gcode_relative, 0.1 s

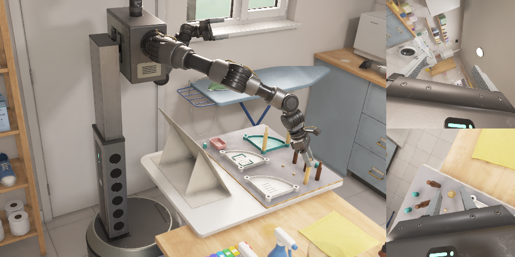R 538 -785 1029, 33 -37 -87, -75 -66 1, 44. L 521 -29 1398, 76 -62 20, -46 -29 84, 110. Base. Camera -623 -1908 2010, 41 77 -48, 89 -44 4

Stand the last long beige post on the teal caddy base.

T1 G91 G1 X1.0 Y-0.8 Z-9.5
